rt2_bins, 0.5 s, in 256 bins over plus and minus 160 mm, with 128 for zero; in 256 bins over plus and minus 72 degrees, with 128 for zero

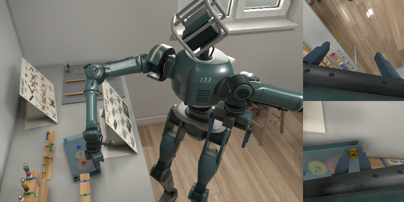R 492 -277 834, 0 0 -100, 44 90 0, 21. L 358 260 1248, 0 0 -100, -4 100 0, 110. Base. Camera 1054 414 1932, -65 -43 -63, -57 82 2

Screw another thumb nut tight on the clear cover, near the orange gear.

0 128 128 128 128 128 22 254 128 128 128 128 128 128 0 128 128 128
